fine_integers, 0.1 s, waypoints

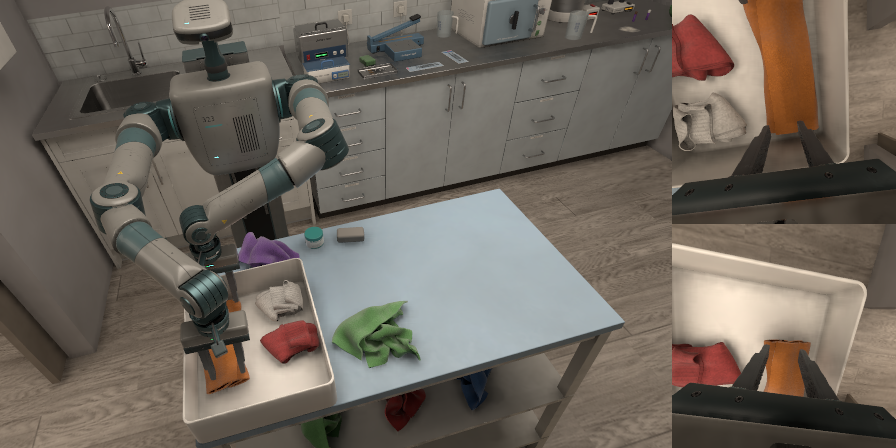R 794 -116 899, 0 -7 -100, 0 -100 7, 54. L 584 -112 897, 0 -2 -100, 0 -100 2, 50. Base. Camera 1365 52 1761, -74 14 -66, 26 96 -7
79385,-11636,89865,30704,47,21,5351,58361,-11193,89664,31171,-33,-72,4969,0,0,0

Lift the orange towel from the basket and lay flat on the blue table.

79341,-11802,89172,31662,53,2,5351,58302,-11400,89030,32031,-34,-65,5269,-3,-69,-3
